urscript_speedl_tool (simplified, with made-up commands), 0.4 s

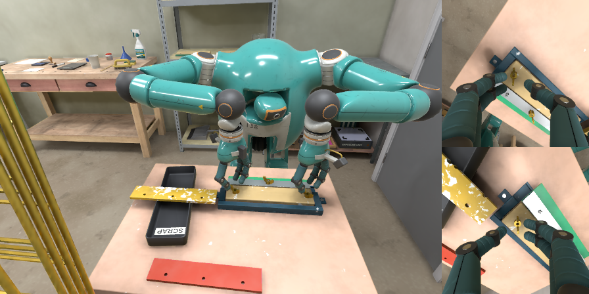R 17 450 526, 2 100 1, 72 -2 70, 28, tips 0 -23 145, 12 22 147, -12 22 146. L 222 450 503, 3 100 1, -84 3 -54, 28, tips 0 23 145, 12 -22 146, -12 -22 146. Base. Camera 525, -2 53 85, 100 4 0

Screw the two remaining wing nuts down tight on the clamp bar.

right: speedl(in_tool([-0.002, 0.003, 0.047, 0.00, 0.00, 0.00]), a=5)
right: rq_move(199)
right: set_thumb([0.000, 0.000, 0.000])
right: set_index([0.000, 0.000, 0.000])
right: set_middle([0.000, 0.000, 0.000])
left: speedl(in_tool([0.004, -0.001, 0.047, 0.00, 0.00, 0.02]), a=5)
left: rq_move(198)
left: set_thumb([0.000, 0.000, 0.000])
left: set_index([0.000, 0.000, 0.000])
left: set_middle([0.000, 0.000, 0.000])
set_base([0.000, 0.000, 0.000])
